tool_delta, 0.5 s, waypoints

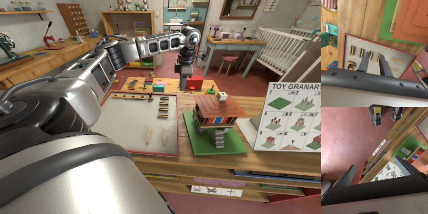R 362 93 -7, 0 100 0, -73 0 69, 110. L 108 290 465, 0 100 1, -2 1 -100, 28. Base. Head 43 43. Camera 478, 0 68 73, 100 0 0

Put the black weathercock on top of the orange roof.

R500500500 L345395579500499507500 B500500500 E500500
